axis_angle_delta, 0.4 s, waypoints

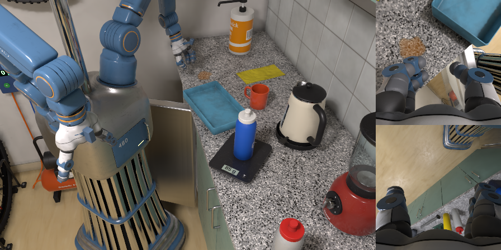R 360 -299 1263, 0 0 -100, 0 100 0, 115, tips 0 -72 116, 15 70 117, -15 70 117. L 74 528 1007, 43 0 -90, 11 -99 5, 37, tips 0 31 116, 15 -29 117, -15 -29 117. Camera 878 -595 1826, -44 61 -66, 83 56 -3

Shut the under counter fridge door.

right position: 0.0 0.0 0.0
left position: -9.1 3.1 -2.1; rotation: -0.05 0.51 0.86 13.2; gripper: 2.2; thumb: 0.0 -0.9 0.0; index: 0.0 0.8 0.0; middle: 0.0 0.8 0.0
